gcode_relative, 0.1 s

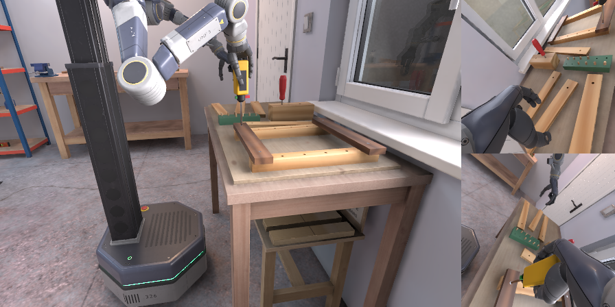R 399 -201 973, 10 1 -99, 25 97 4, 35, tips 0 17 121, 21 63 124, 5 70 124, -13 72 122, -27 65 109. L 438 285 938, 0 0 -100, -82 57 0, 60, tips 15 -9 125, 23 -84 126, 6 -84 125, -10 -40 66, -22 -39 59. Base. Camera 252 -1034 1065, 13 91 -39, 99 -15 -2

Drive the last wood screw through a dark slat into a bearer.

T1 G91 G1 X-0.1 Y-0.3 Z-0.9 A0.0 B0.0 C0.0 S19.7
T2 G91 G1 X0.0 Y0.0 Z0.0 A0.0 B0.0 C0.0 S60.9
